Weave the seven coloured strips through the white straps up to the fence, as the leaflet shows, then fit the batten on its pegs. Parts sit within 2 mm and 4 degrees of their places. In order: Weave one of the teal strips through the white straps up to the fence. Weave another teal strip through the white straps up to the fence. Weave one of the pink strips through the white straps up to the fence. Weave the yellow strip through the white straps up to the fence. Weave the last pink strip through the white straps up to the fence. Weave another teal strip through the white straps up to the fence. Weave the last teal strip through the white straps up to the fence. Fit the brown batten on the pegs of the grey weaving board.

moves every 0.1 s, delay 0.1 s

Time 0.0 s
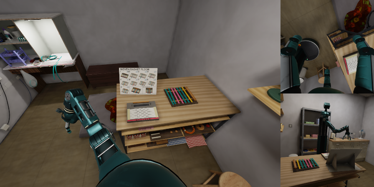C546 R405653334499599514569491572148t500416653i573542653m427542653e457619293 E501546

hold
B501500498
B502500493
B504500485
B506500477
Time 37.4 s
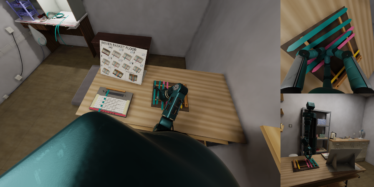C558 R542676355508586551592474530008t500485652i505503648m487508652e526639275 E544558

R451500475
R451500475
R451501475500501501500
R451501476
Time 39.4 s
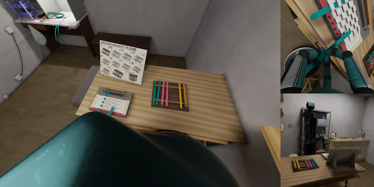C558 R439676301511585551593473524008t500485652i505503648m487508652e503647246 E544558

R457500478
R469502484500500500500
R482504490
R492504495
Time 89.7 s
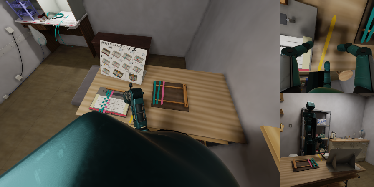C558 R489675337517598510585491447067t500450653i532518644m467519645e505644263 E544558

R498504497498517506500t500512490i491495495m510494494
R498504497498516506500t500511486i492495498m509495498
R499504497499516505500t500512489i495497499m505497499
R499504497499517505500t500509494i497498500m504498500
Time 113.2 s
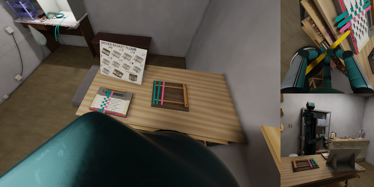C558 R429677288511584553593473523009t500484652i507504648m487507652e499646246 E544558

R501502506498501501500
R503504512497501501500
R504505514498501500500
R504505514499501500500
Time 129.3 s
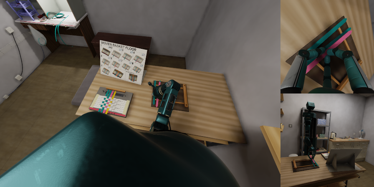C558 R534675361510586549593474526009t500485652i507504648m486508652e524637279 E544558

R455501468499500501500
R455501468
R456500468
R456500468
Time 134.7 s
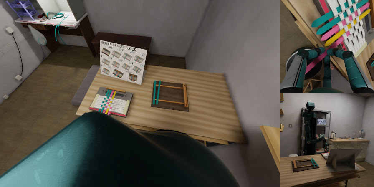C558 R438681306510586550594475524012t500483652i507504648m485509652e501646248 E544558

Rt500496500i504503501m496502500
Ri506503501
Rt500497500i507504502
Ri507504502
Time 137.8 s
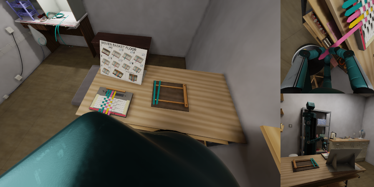C558 R433683282511586550594474524014t500485653i512507651m486508653e505647244 E544558

R504494513
R505497519
R504499523
R505500524
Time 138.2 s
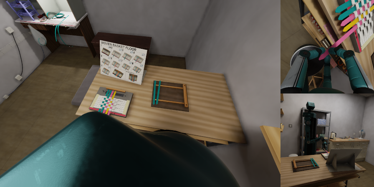C558 R434681288511586550593474525013t500485653i511506651m486508653e504647244 E544558

R505500523501500500500
R505500522
R505500523
R505500523
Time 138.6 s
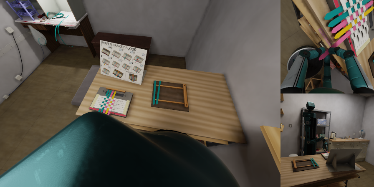C558 R436681298511585551593474524013t500485653i511506651m486508653e503647246 E544558

R505500521
R504499517
R503499510
hold
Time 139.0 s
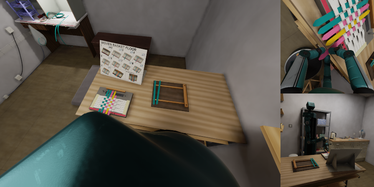C558 R438681306511586551593474524013t500485653i511506651m486508653e502646248 E544558

R500500500
hold
R500500500t500502499m503498499
Rt500501500m501499500
Rt500499500m499500500
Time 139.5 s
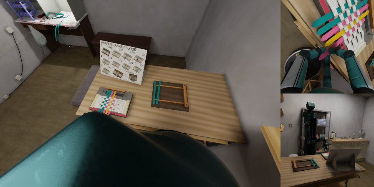C558 R438681306511585551593474524013t500485653i511506651m486508653e501646248 E544558

Rt500498500i501501500m499501500
Rt500498500i502501500m498501500
Rt500497500i503502500m498501500
Rt500494500i506503501m495503500
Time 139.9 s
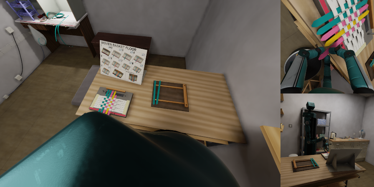C558 R438681306511585551593474524017t500482653i512507651m484509654e501646248 E544558

Ri506503501m496502499
hold
hold
R500500498i502501501
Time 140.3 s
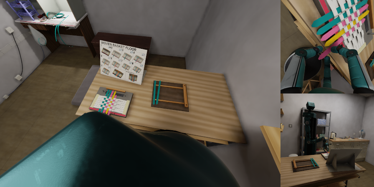C558 R438681306511585551593474524028t500477653i518510652m480512653e501646248 E544558

R498500490
R495500480t500501499m501499500
R493499471
R493500467499501500500t500504500i497498500m503499500
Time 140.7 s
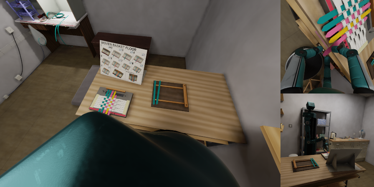C558 R437681301511585551593474524029t500477652i519511653m480511653e502647247 E544558

R495506476t500505500i495497500m505497500
R498512491t500505500
R501511505t500505500i495497500m505497500
R503505512t500505500i496497500m505497500
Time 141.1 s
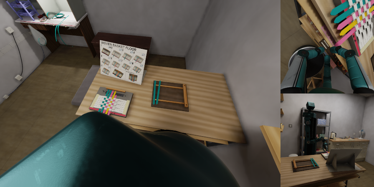C558 R435684293511586550594474524018t500483652i515509653m485509653e504647245 E544558

R503501515t500502499i496498498m504498498
R503500515t500502500i498499500m502499500
R503500513
R503499512
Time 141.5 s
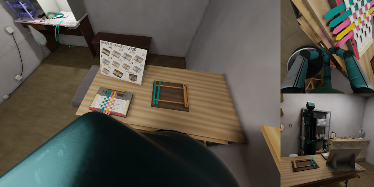C558 R437684299511586550594474524010t500487652i511507652m489507652e503647246 E544558

R502499510
R501500508
R501500505
hold
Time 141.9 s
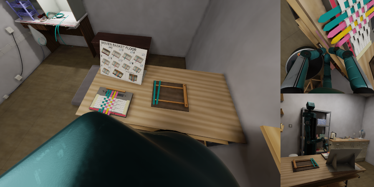C558 R437684303511586550594474524009t500487652i510506653m489507653e503647247 E544558

Ri501501500
hold
R500499500i502501500
R501490496
R504481495t500499500i503502501m499500500
R519482505i501501500
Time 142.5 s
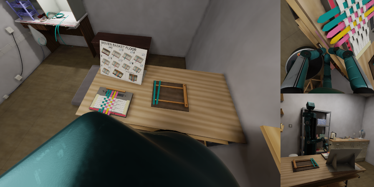C558 R438683303511586550594474524009t500487653i511506652m489507653e503647247 E544558

R536490518t500498500i501501500m498501500
R547495526
R549497529500500500500t500498500i501501500m498501500
R548498529
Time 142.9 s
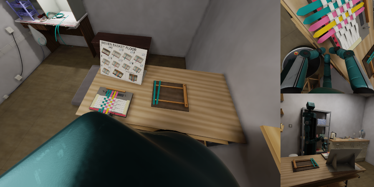C558 R450677308511586550594474524013t500485653i513507652m487507653e507647245 E544558

R547498529t500498500i502501500m498501500
R547498528
R548498529500500500500t500498500i502501500
R548498529
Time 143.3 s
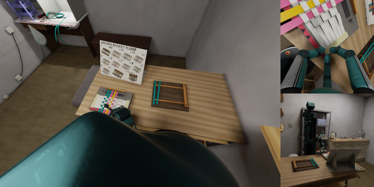C558 R470676321510586550594475524017t500483653i514508652m485508653e510647242 E544558

R548498529t500498500i502501500m498501500
R548497529
R548497529
R548497529t500499500
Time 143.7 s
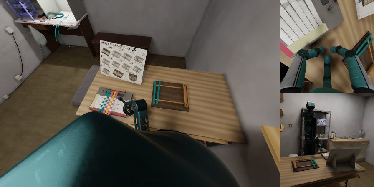C558 R490675333509586550594476525021t500481653i516509652m484509653e509647248 E544558

R548498528499500499500
R548497528
R548497529
R548497529
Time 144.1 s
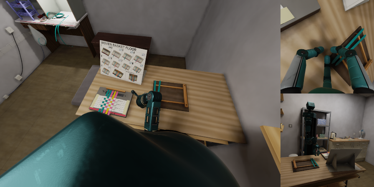C558 R510674345509587549594475525022t500480653i517510652m483510653e512645261 E544558

R547498528
R545499527
R540500526
R527504521
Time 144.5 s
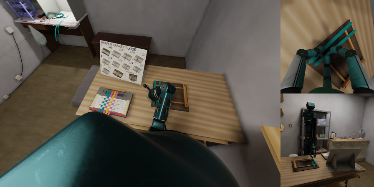C558 R530674357510587549594475525022t500480653i517510652m483510653e520640275 E544558

R513508515
R504507509
R501503504500500500500
R500501502
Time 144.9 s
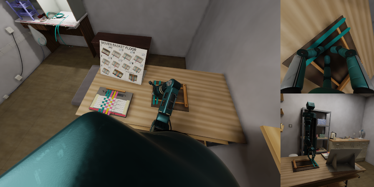C558 R538676364510587549594475525022t500480653i517510652m483510653e525636281 E544558

hold
hold
hold
hold
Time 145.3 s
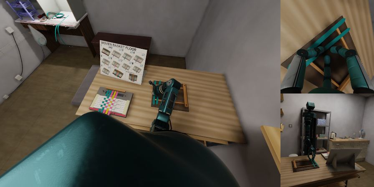C558 R538677365510587549594475525022t500480653i517510652m483510653e525636282 E544558

R501505506
R502509513
R502511514
R502511512
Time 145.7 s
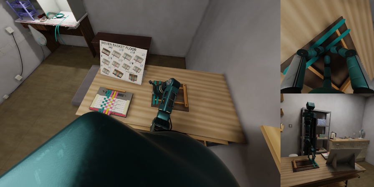C558 R538679369510587549594475525022t500480653i517510652m483510653e525635284 E544558

R502510508
R501507505
R500504502
hold
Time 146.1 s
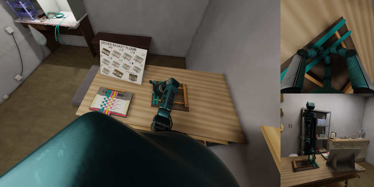C558 R539683371510587549594475525022t500480653i517510652m483510653e526633286 E544558

hold
Rt500503500i498499500m503498500
Rt500502499i498499499m503498499
Rt500505498i494496497m507496497
Rt500503500i497498500m502499500
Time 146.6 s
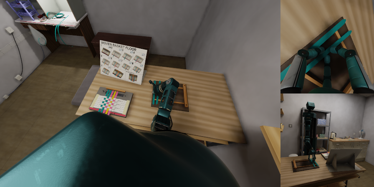C558 R539683372510587549594475525018t500482652i515509652m486508652e526633287 E544558

Rt500503499i498499499m503498498
Rt500505498i495497498m507496496
Rt500505497i495497497m508495495
Rt500506498m508495497
